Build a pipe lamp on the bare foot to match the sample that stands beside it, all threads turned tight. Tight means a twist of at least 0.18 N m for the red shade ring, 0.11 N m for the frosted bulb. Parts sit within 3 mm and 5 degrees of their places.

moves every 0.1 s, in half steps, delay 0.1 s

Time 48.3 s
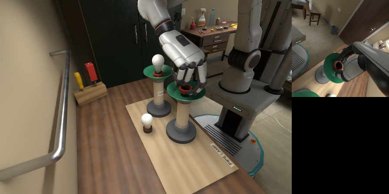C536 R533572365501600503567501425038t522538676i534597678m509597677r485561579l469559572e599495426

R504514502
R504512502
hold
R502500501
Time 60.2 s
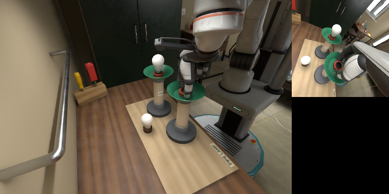C536 R533576365500600501513499599042t521536676i534599678m509598678r486560580l469560572e600499409

Rt500499500i500501500m500501500
Rt500498500i500502500m500502500
Rt500498500i500502500m500502500
Rt500497500i500503500m500503500
Ri500501500r500499501l500499501
Rt500498500r500499502l501497504
Rt500498500r500498509l502496506
R501498503500486500500i499500500r500500507l501498507
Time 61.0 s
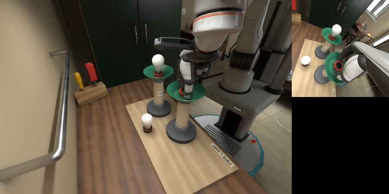C536 R533575365500600501513499599049t521532676i534603678m509603678r486559581l469558574e600499409

R503498504500448500500r500499504
R503498504500414500500r500500503l500500502
R505496504497400501500r500500503l500500502
R503496504497396501500r500500503l501500502
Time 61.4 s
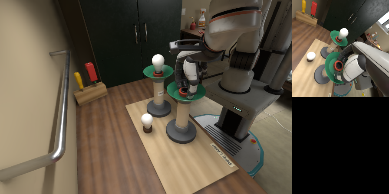C536 R533576365501600501477499597051t521531676i533603678m509603678r486558589l469556581e607496414

R503496504499394502500r500500503l501500503
R503496504499394502500r500499502
R503496504497396501500r500499502
R502496505496404503500
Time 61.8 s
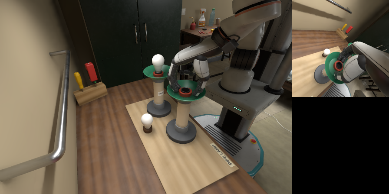C536 R533576365502600502414501551051t521531676i533603678m509603678r486558593l470556584e623491433

R502496505496416503500
R502496505495428502500
R498496504495434502500
R498496504496444503500
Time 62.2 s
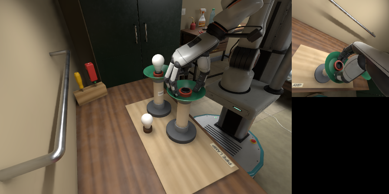C536 R534576365502600502401502489051t521531676i533603678m509603678r486557594l470556584e635492447

R498496504497450501500
R498498504497454501500
R498498504497456501500
R498498504498456499500
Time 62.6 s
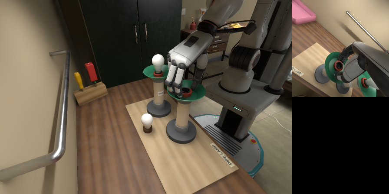C536 R534576365501600502413502450051t521531676i533603678m509603678r486557594l470556584e639492448

R498498504498458499500
R499500502496456498500
R499500502496452498500
R497498501498450499500
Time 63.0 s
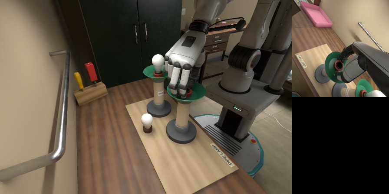C536 R534576366501600501435502424051t521531676i533603678m509603678r486557594l470556584e638492445

R497498501498446499500
R497498501498440499500
R497498501499434497500
R497500501499428497500
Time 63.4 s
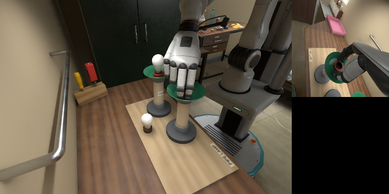C536 R533576366500600501471501404051t521531676i533603678m509603678r486557594l470556584e630491440

R497500501500420496500
R498500499500414496500
R498500499500412496500
R498500499500418496500t501501501i500498500m500498500
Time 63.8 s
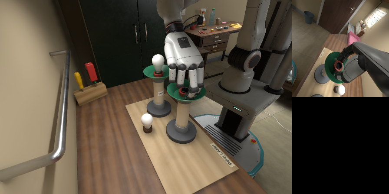C536 R533576365499600500531501405051t521531676i533603678m509603678r486557594l470556584e613492432

R500500500500444496500t501506501i500493500m500492500
R500500500t500511500i500489500m500489500
Rt500504499i500498499m500498499r500500499
Rt501509497i499497498m500498498r500501496l500500497
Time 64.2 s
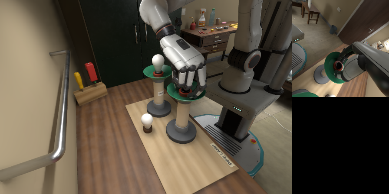C536 R533576365500600499566499425042t521534677i534598679m509596679r486557594l470556584e600495427

Rt501516496i499494498m499495497r500500496l501500496
Rt501516496i499492498r500500496l501501496
R503496504502530501500t501516497i499491499m500493498r500500496l501501496
R503496504502570501500m500492498r500500496
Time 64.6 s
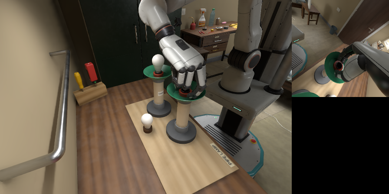C536 R533576365501600500566499425040t521536676i533598678m509597677r486557589l470556580e600495427

R503496504500588500500i499490498r500501496l500501497
R503498504499588502500i499491498r500501496l500501497
R505498504498584504500
R505498504498578504500t503516496r499501496l500501497
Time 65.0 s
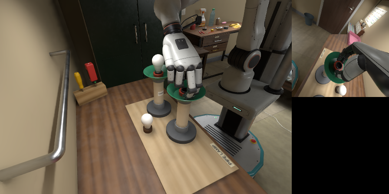C536 R533576365503600502513501401040t520536676i534597678m509596677r486558584l470558576e616491434

R504498502500572504500
R504498502500562504500
R505496503500558504500r500502499l500501499
R505498503501554503500
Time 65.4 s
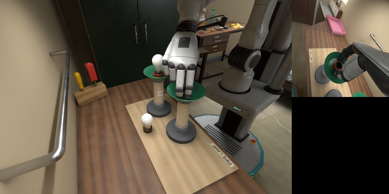C536 R533576365503600501460502408040t521536676i534597678m509596678r486559581l469559573e632491440

R504498502501550503500
R504498502501546503500
R504498500501544503500
R504498500501542503500
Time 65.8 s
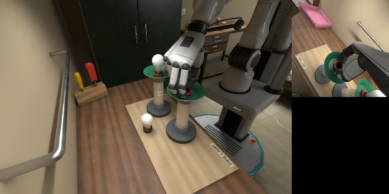C536 R533576366502600500428501431040t521537676i534598678m509597678r486560580l469560573e639492446

R504498500502542501500
R504498500502546501500
R503498499502550501500
R503498499502552501500
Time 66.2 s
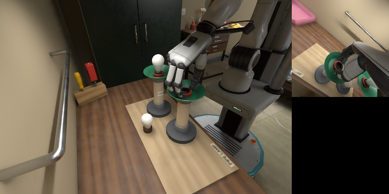C536 R533576366501600500409501459040t521537676i534598678m509597678r486560580l469560573e639492449

R503498499503560499500
R503498499503568499500
R501498498503574499500
R501498498503588499500
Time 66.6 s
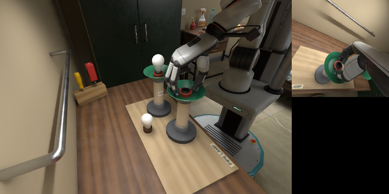C536 R534576366501600499400501503040t521537676i534598678m509597678r486560580l469560573e633491446

R501496498503598499500
R499496497503602499500
R499498497504604497500
R499498497504606497500
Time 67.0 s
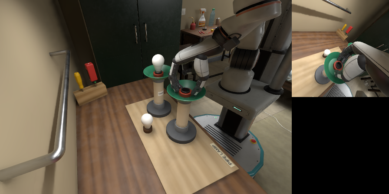C536 R534576365499600499426500567040t521536676i534598678m509597678r486560580l469560573e620491430

R499498497501604498500
R498498499501596498500
R498498499500578496500
R498498499499544497500
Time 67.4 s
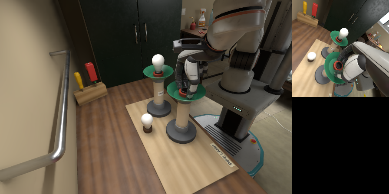C536 R533576365499600501494499600040t521536676i534598678m509597678r486560580l469560573e605497412

hold
hold
Rt503514497m500493498r499501499
Rt501506499i499496499m500497499r500500499
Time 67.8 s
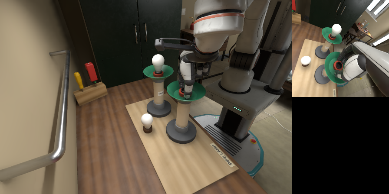C536 R533576365500600501513499599040t521537676i534598678m509597678r486561580l469560572e601499409

Rt500499500i500501500m500501500r500499500
Ri500501500
Rt500498500i500501500m500501500
Rt500498500i500502500m500502500r500501500
Rt500496500i500503500m500503500
R501498503i500503500m500503500
Ri500501500r500499501l500499501
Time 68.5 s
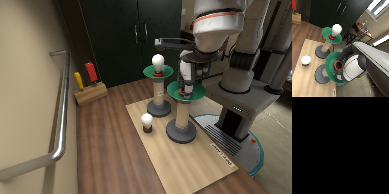C536 R533576364500600501513499599048t521532676i534602678m509601678r486560580l469560572e601499409

Rr500500505l501497504
Rr500499505l502496505
R501498503500472500500r500498509l501498507
R503498504500432500500
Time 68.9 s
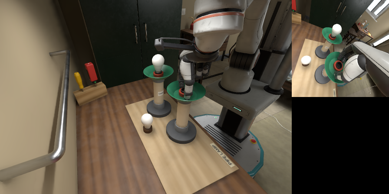C536 R533576365500600501510499599051t521531676i534603678m509603678r486559585l470556577e601499409

R505496504500408500500r500499507l500500503
R503494504500398500500r499500503l500500502
R501496503499394502500r500500502l500500503
R503496504497392501500r500500501
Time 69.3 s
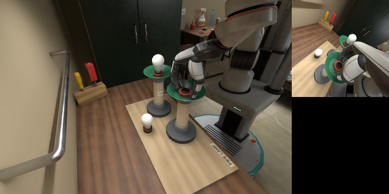C536 R533576365501600501444500583051t521531676i534603678m509603678r486557593l469556582e612493420

R505496504497396501500l501500502
R502496505496400503500
R500496504496406503500
R501496503496420503500
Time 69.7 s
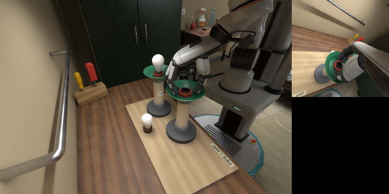C536 R534577365502600502402502519051t521531676i534603678m509603678r486557594l470556584e628491440

R501496503496428503500
R500496504496440503500
R500496504496448503500
R498498504496452500500
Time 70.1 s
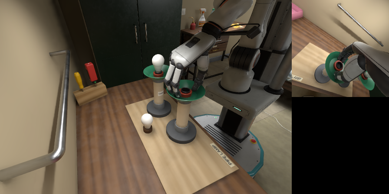C536 R534577365501600502405502468051t521531676i534603678m509603678r486557594l470556584e637492448

R498498504496454500500
R496496503497456501500
R498496504497456501500
R499498502498456499500
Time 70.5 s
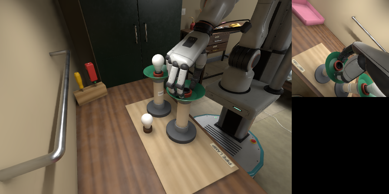C536 R534576366501600501422501437051t521531676i534603678m509603678r486557594l470556584e640492447

R497500501498454499500
R497500501498452499500
R496498503498448499500
R497498501498444499500
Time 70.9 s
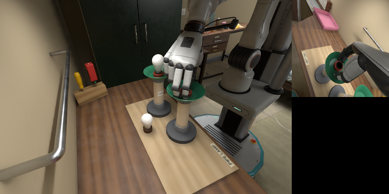C536 R534576366501600501450501414051t521531676i534603678m509603678r486557594l470556584e636491443

R497498501498438499500
R497500501499432497500
R497500501500424496500
R497500501500416496500
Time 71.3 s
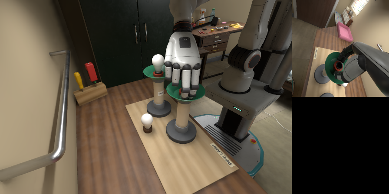C536 R533576365500600501496501400051t521531676i534603678m509603678r486557594l470556584e625491437

R497500501499412497500
R497500501499414497500
R498500499502426496500t501503501i500495500m500496500
R500500500503460495500t501509501i500489500m500490500
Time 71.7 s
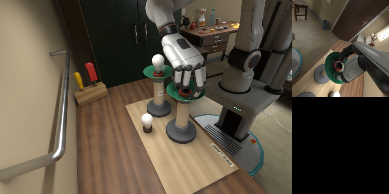C536 R533576365499600499557500418050t521531676i534603678m509603678r486557594l470556584e606493430

Rt501502500i500498500m500498500
R501498503t501506499i499497499m500498499r500500498l500500498
R501500503501500498500t501512497i499494498m500496498r500500496l500500496
Rt501517496i499491498m500493497r500500496l501501496
